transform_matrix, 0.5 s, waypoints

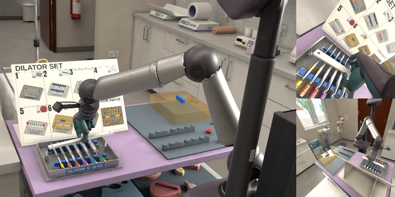R 467 368 60, -12 -9 -99, 99 -5 -12, 7, tips 18 31 106, 19 62 108, 6 45 62, -10 42 56, -22 42 51. Base. Camera -605 758 679, 80 -47 -36, -48 -87 8
matrix: 0.036 0.992 -0.121 0.467 0.995 -0.047 -0.092 0.368 -0.097 -0.117 -0.988 0.060; gripper: 0.007; thumb: 0.018 0.031 0.106; index: 0.019 0.062 0.108; middle: 0.006 0.045 0.062; ring: -0.010 0.042 0.056; little: -0.022 0.042 0.051
base: 0.000 0.000 0.000

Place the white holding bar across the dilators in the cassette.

matrix: 0.110 0.985 -0.133 0.460 0.989 -0.122 -0.086 0.389 -0.101 -0.122 -0.987 0.049; gripper: 0.000; thumb: 0.018 0.038 0.103; index: 0.020 0.053 0.103; ring: -0.011 0.042 0.056
